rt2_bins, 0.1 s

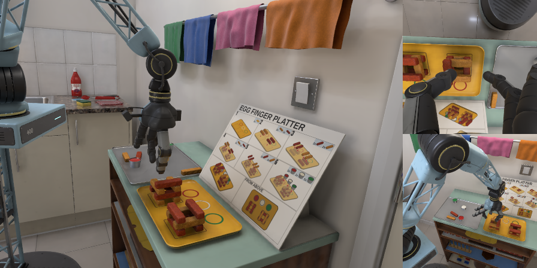R 596 -182 975, -4 0 -100, -38 92 1, 55, tips 0 -40 176, 30 122 159, 0 39 178, -30 125 157. Camera 672 -961 1277, 6 96 -27, 100 -5 5

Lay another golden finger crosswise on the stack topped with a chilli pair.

0 116 144 128 128 126 127 126 128 125 128 128 128 128 128 131 128 128 128 128
